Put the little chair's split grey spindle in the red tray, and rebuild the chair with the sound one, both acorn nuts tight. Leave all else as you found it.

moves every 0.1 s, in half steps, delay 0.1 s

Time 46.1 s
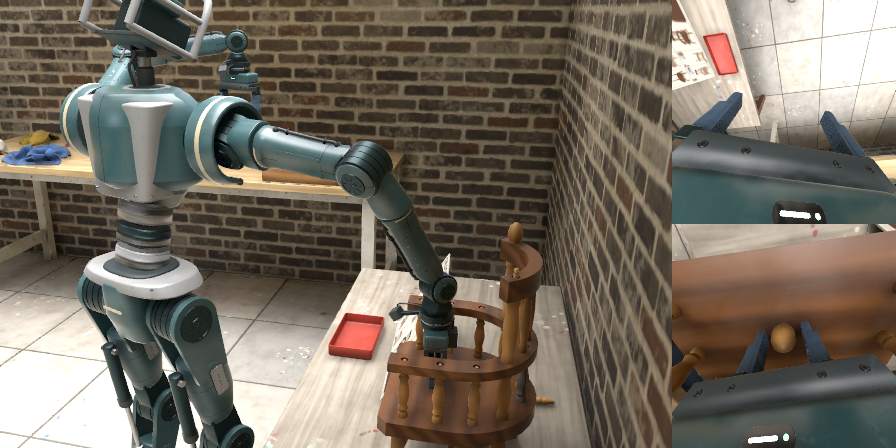C518 R550682551500600500513500599046e511563537 L427571727500600500417500556110e354528714

R498492501
R498478501
R500454500
R500432500500502500500
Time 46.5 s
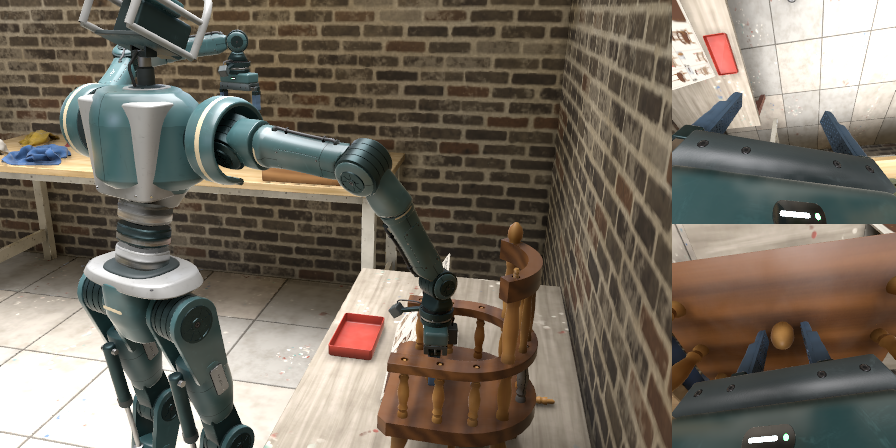C518 R549679551500600500513500599046e511562536 L427571727499600500417500556110e354528714

R500418500500532500500
R499416498500576500500e470450465
R500416500500602500500
R501416502500612500500
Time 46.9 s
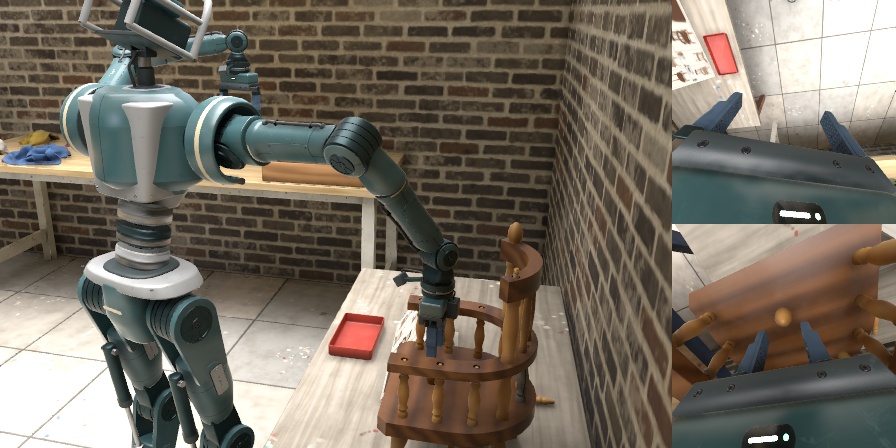C518 R550662551500600500546500589046e506551530 L427572727499600500417500556110e354528714

R501416502500612500500
R501416502500614500500
R503416503500612500500e471456485
R507416505499612498500e474462488
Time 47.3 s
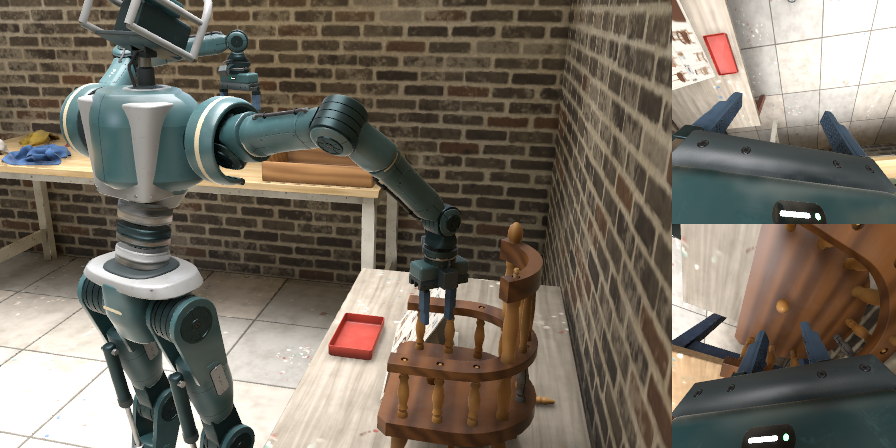C518 R550642551500600500598500519046e498539525 L427571727499600500417500556110e354528714

R511416504499612498500
R511416504502612499500
R512416505502612499500
R512416505502614499500
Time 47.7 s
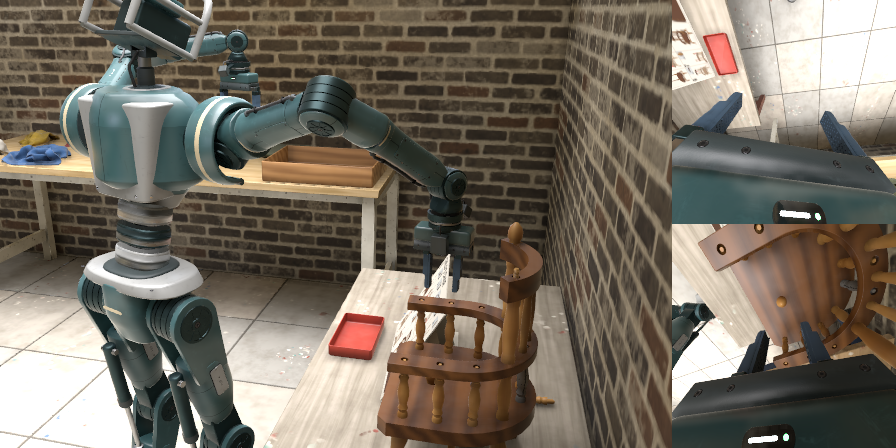C518 R552626552500600500587500451046e494533524 L427571727499600500417500556110e354528714

R515416505500612500500
R518416505500612500500e491468511
R521420508499612498500
R525424510500612497500
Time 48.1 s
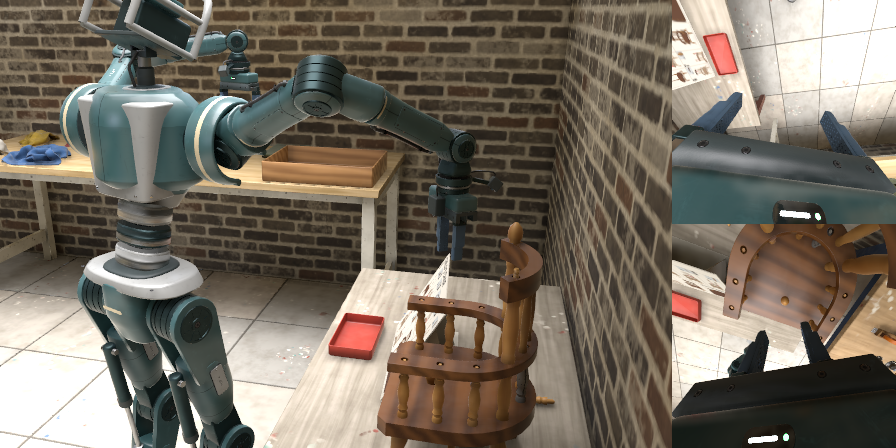C518 R555609553500600500525500403046e492525526 L427571727499600500417500556110e354528714

R535434512500612497500
R549444516502612499500
R560462522502612499500
R568478526502612499500
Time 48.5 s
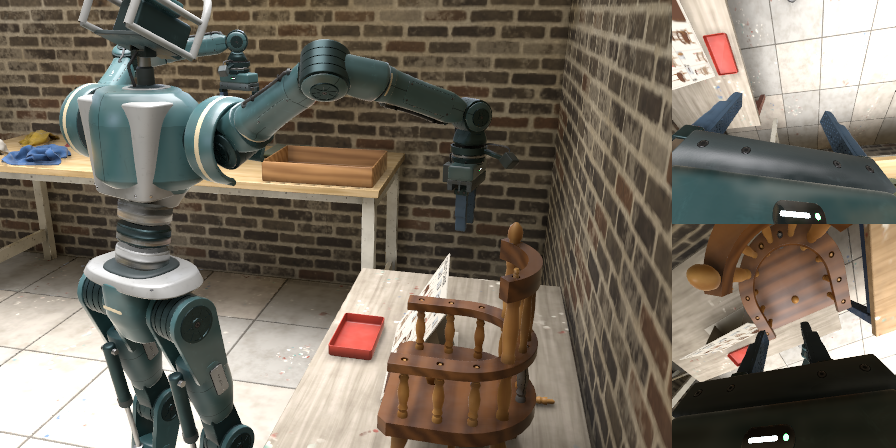C518 R563595556500600500447500415046e494519532 L427571727500600500417500556110e354528714

R572492524499610498500
R576498526500612497500
R571502526500612497500
R561504524500612497500
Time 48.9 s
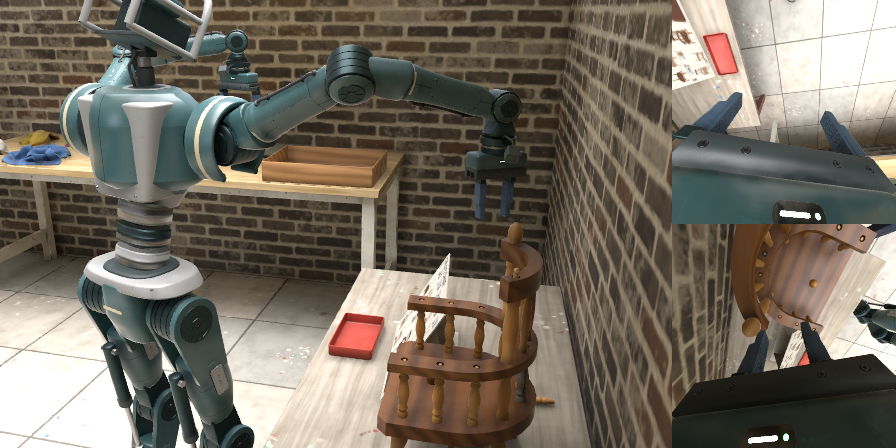C518 R578594561500600500402500479046e505522544 L427571727499600500417500556110e354528714

R548504519500612497500
R539504514500612497500
R531502510500612497500
R524502509500608497500
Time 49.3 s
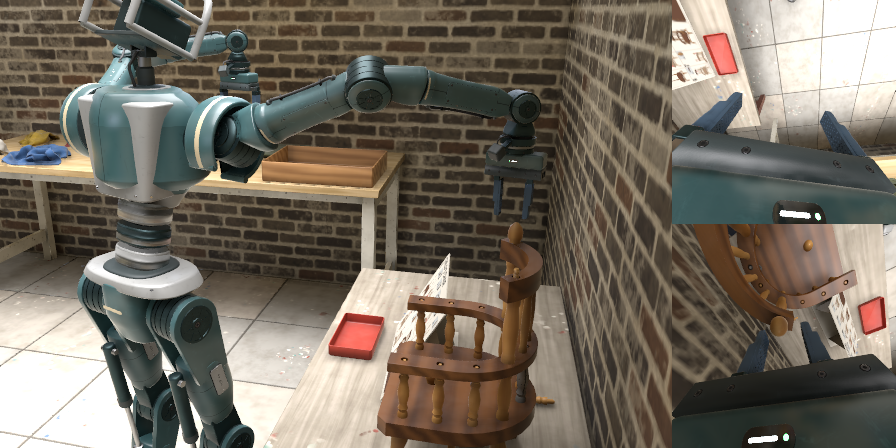C518 R588595565499600499418500557046e513527557 L427571727500600500417500556110e354528714

R515502505500578497500
R507500502500536497500
hold
R499500498500500500500
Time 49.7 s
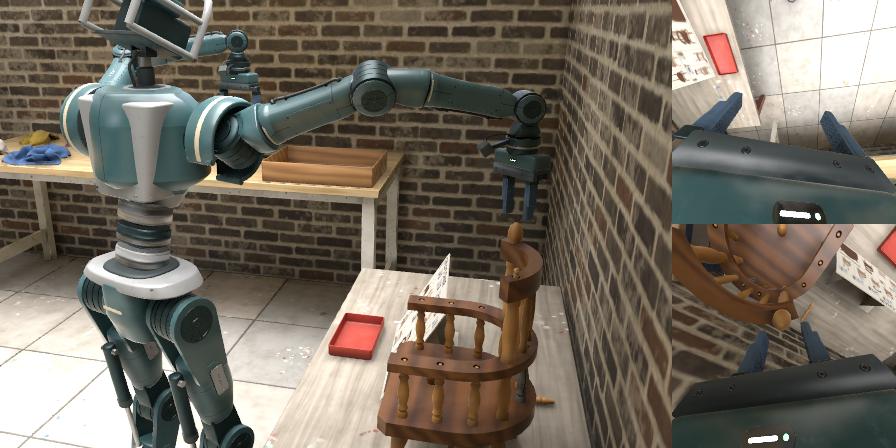C518 R591595565500600499451501587046e516530563 L427571727499600500417500556110e354528714

hold
R499510498501498502500
R497522497501494502500
R498540494501492502500
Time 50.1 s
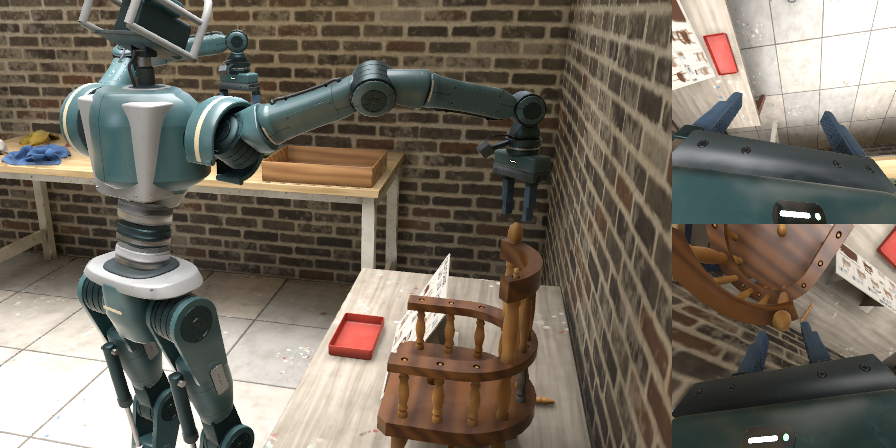C518 R590596565500600500451500587046e516530562 L427571727500600500417500556110e354528714

R499552496501492502500
R499552496
R500540500
R500524500
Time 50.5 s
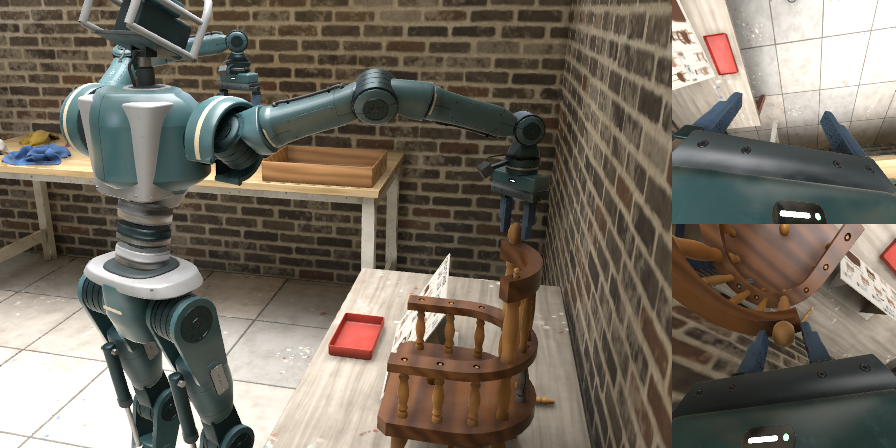C518 R590607564499600500447499585046e517534561 L427571727499600500417500556110e354528714

R500510500502500499460
R500502500502500499460
R500498500500500500460
R500500500500500500464
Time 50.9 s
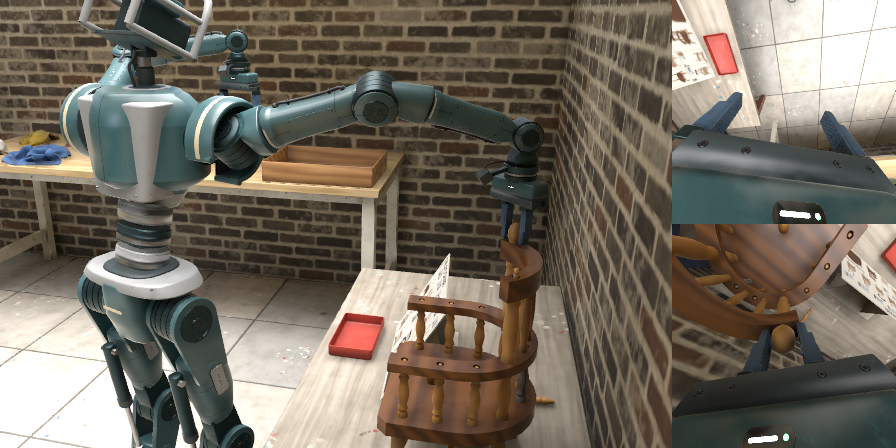C518 R590608564499600501447499585032e517535561 L427571727500600500417500556110e354528714

hold
hold
R498500501500498500500
R498500501501464502500
R498500501501416502500
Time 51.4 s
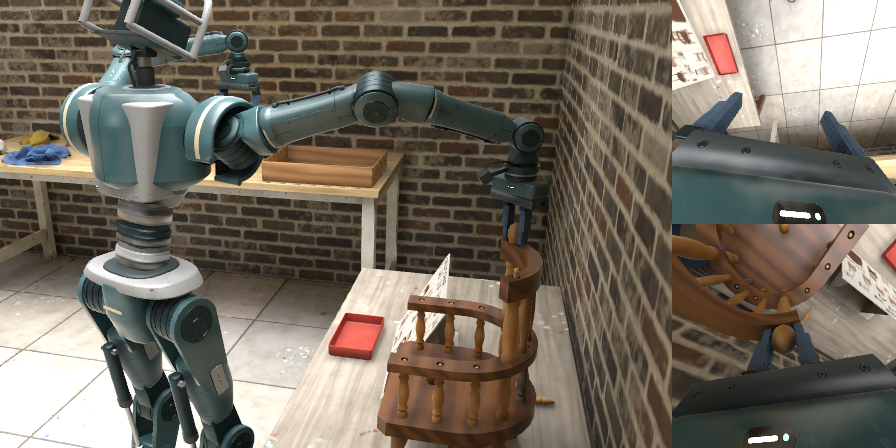C518 R590608564499600501447499585029e517535561 L427571727499600500417500556110e354528714

R498500501501384502500
R498500501501374502500
R498500501501374502500
R498500501501376502500
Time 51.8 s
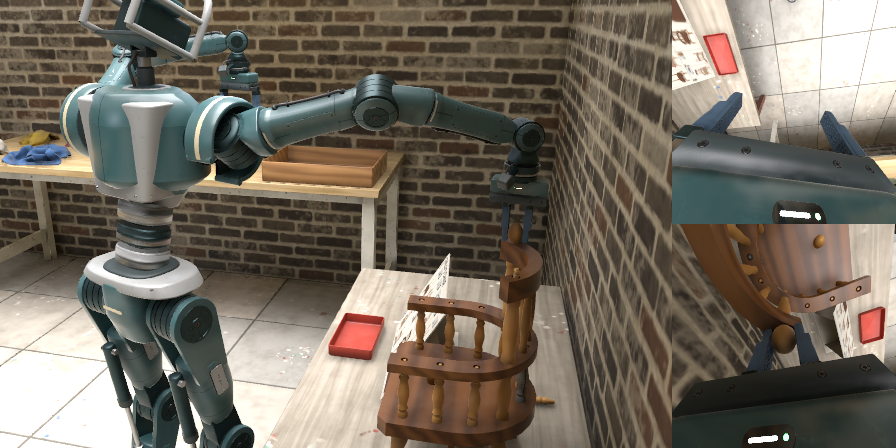C518 R590608564499600501404499528029e517536559 L427571727500600500417500556110e354528714

R498500501501376502500
R498500501501376502500
R498500501501374502500
R498500501501374502500
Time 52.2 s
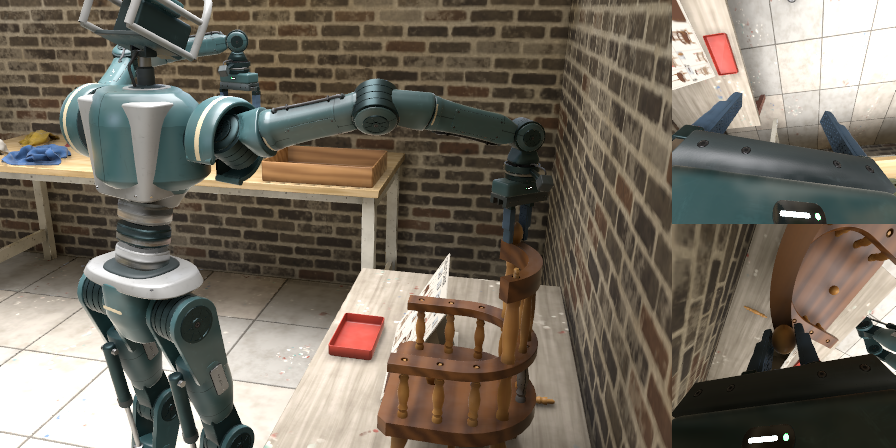C518 R590608564499600501425500434029e517539556 L427571727499600500417500556110e354528714

R498500501501374502500
R497500503501374502500
R498500501500374500500
R498500501500376500500
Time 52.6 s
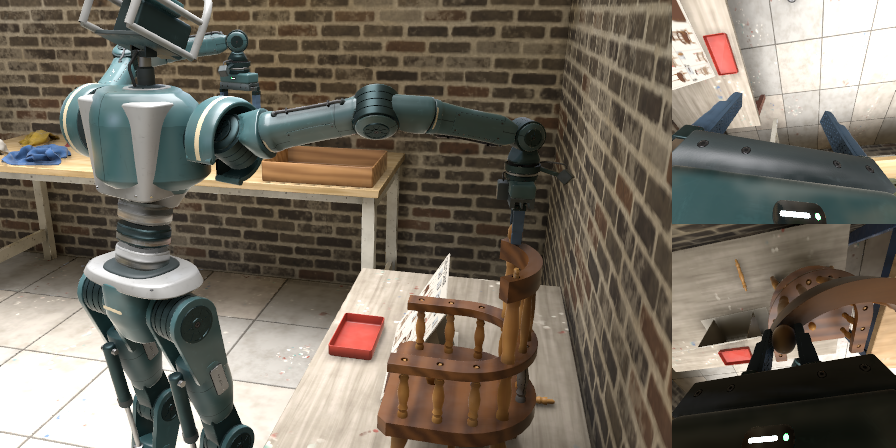C518 R590608564499600501494501400029e517540555 L427571727499600500417500556110e354528714

R498500501501376502500
R498500501501374502500
R498502501501374502500
R498502501501374502500
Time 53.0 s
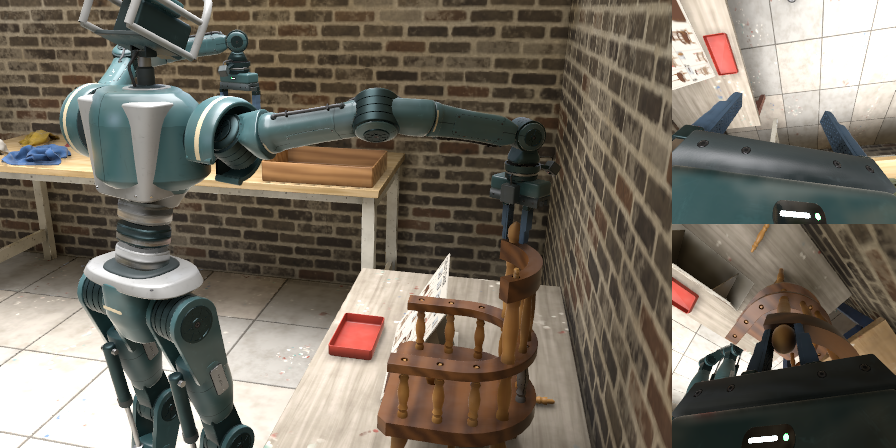C518 R590608564499600501574501433029e517541554 L427571727500600500417500556110e354528714

R498502501501374502500
R498502501501374502500
R498502501501374502500
R498502501501376502500
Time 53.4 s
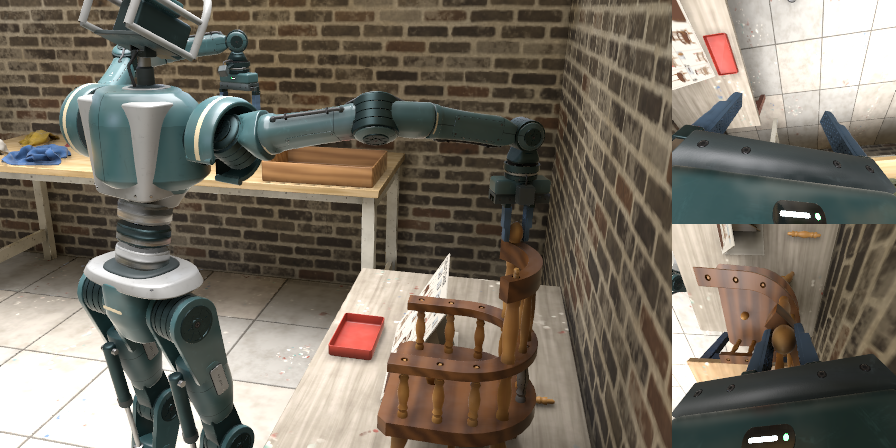C518 R590608564500600500599500516029e517543552 L427571727500600500417500556110e354528714

R498502501501376502500
R498502501500376503500
R498502501500410503500
R498502501501458502500
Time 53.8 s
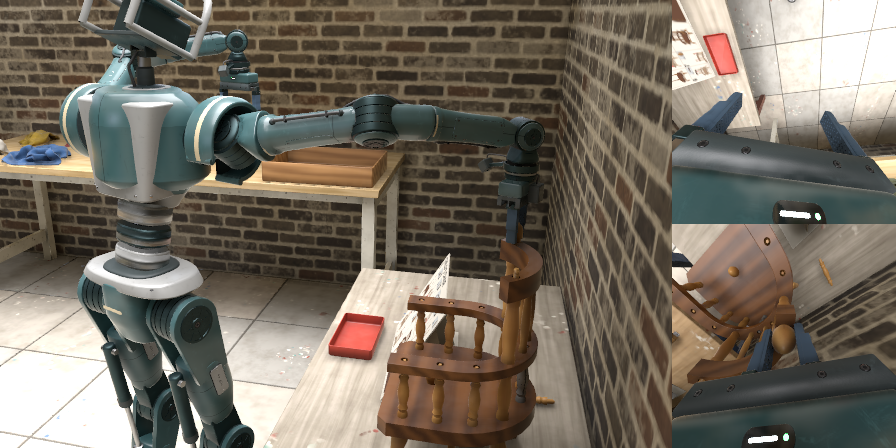C518 R590608564500600501549499587029e517544551 L427571727500600500417500556110e354528714

hold
hold
R500502503500550500511
R500502503500600500500e501500502
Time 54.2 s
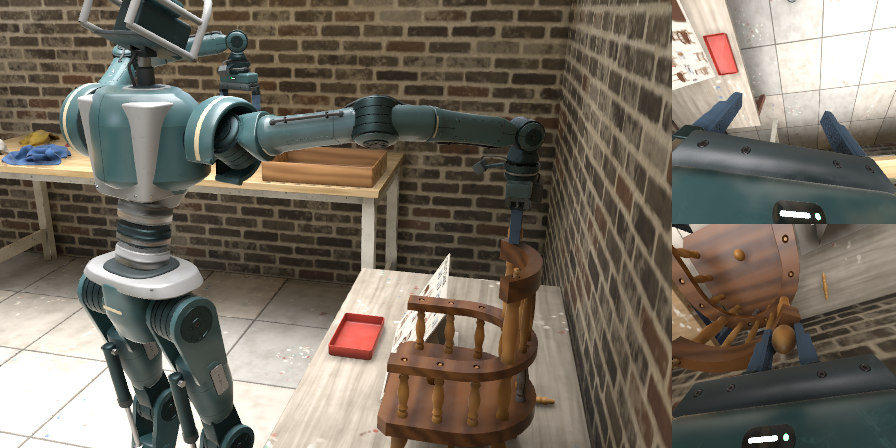C518 R590608564499600501532499595029e517544551 L427571727500600500417500556110e354528714

R500502503500626500500
R499500498500628500500
R500498497500626500500
R502500499500626500500
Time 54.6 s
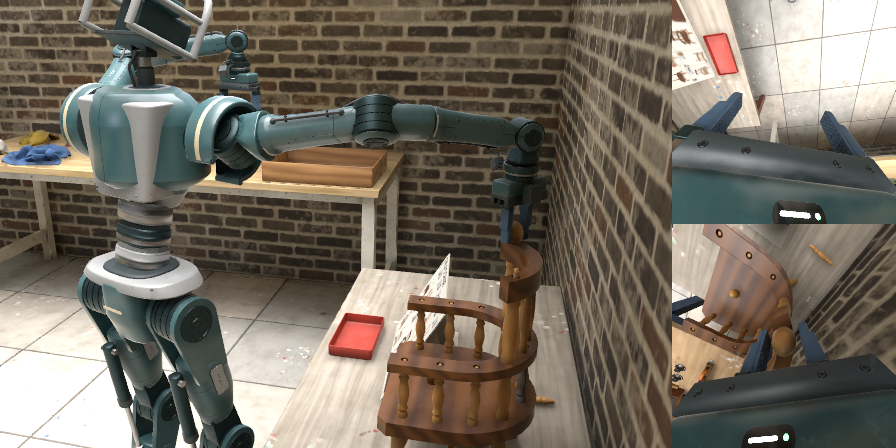C518 R590608565499600501590500544040e517543552 L427571727499600500417500556110e354528714

R500500500500624500500
R500500500500624500500
R500500500500626500500
R500500500498626501500e501500504
